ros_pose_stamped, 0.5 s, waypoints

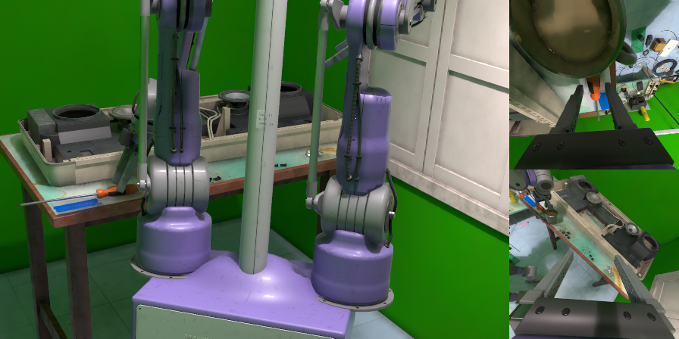R 444 -52 349, 26 73 -63, 96 -15 22, 80. L 223 430 35, -26 34 -90, -79 -61 0, 41. Camera -1239 -257 740, 90 21 -38, 24 -97 3
right_pose: {position: {x: 0.4440, y: -0.0518, z: 0.3493}, orientation: {x: -0.655, y: -0.623, z: -0.380, w: 0.195}}
right_gripper: {position: 0.0800}
left_pose: {position: {x: 0.2233, y: 0.4298, z: 0.0348}, orientation: {x: -0.876, y: 0.429, z: 0.198, w: 0.097}}
left_gripper: {position: 0.0415}

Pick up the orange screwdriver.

left_pose: {position: {x: 0.2240, y: 0.4290, z: 0.0175}, orientation: {x: -0.876, y: 0.429, z: 0.196, w: 0.097}}
